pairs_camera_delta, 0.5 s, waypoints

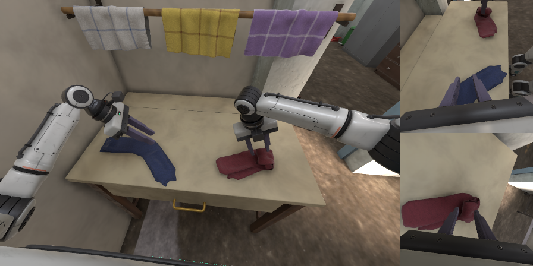R 235 65 590, 40 59 70, 92 -28 -28, 47. L -196 16 598, 55 44 71, 24 73 -64, 38. Base. Head 6 49. Camera 1340, 0 -66 -75

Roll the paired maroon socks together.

R: position x=+25 y=+0 z=-7 rotation rx=-0.7 ry=-15.4 rz=+14.0 grip=+7 | L: position x=+0 y=+1 z=+0 rotation rx=-0.2 ry=+0.3 rz=-0.3 grip=-1 | base forward=+0 left=+0 turn_left=+0.0 | head pan=+0.1 tilt=-0.6
